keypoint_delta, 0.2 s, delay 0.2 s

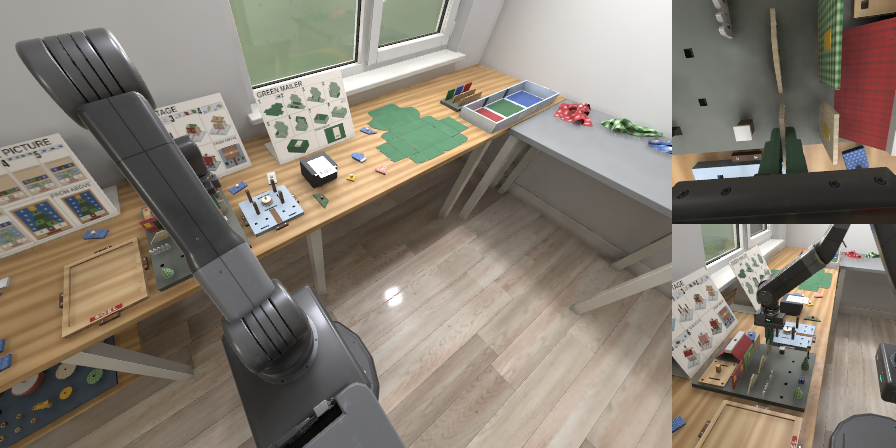R -425 637 566, 0 100 0, -55 0 84, 4. Base. Camera 706, 0 80 60, 100 0 0

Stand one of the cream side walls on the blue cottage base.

R516459507496501502506501497 B500500500
